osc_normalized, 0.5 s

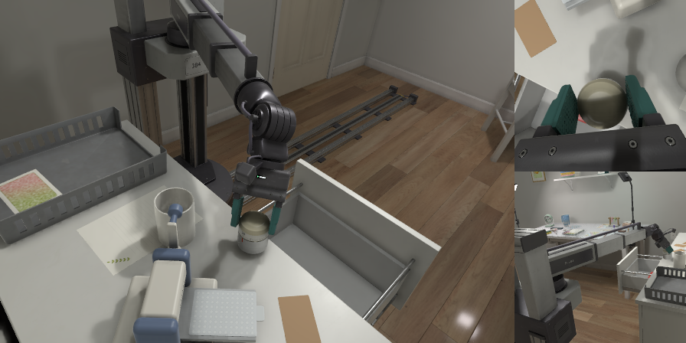R 798 -382 302, 33 -48 -81, -82 -57 0, 58. Camera 1090 -710 778, -52 57 -63, 69 72 8

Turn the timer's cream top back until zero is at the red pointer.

[-0.004, -0.012, 0.006, 0.003, 0.001, -0.549, -0.13]
